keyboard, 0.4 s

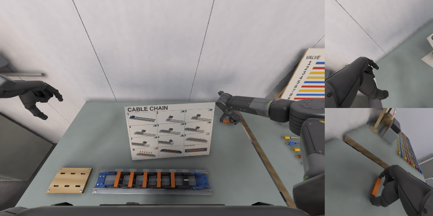R 441 611 430, 0 100 0, 100 0 -8, 40, tips 15 8 124, 15 84 125, 6 44 74, -10 40 66, -21 39 59. L -400 293 269, 0 100 1, -1 1 -100, 48, tips 15 -3 124, 15 -90 126, 7 -43 74, -10 -40 66, -22 -39 60. Base. Head 0 48. Camera 627, 0 74 67, 100 0 0

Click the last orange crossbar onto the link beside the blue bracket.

R> w1 x5 thumb 0 4 -1 index 0 -6 0
